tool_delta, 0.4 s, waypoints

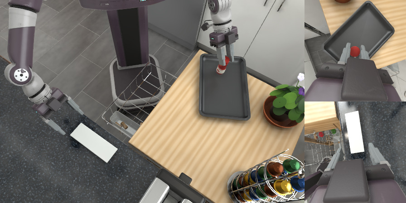R -288 738 303, 47 82 -33, -57 -1 -82, 80. L 293 730 561, 27 83 -49, -88 0 -48, 30. Camera 1746, 0 89 46, 100 0 0

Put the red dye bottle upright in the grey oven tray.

R500500500 L495499506501501499490
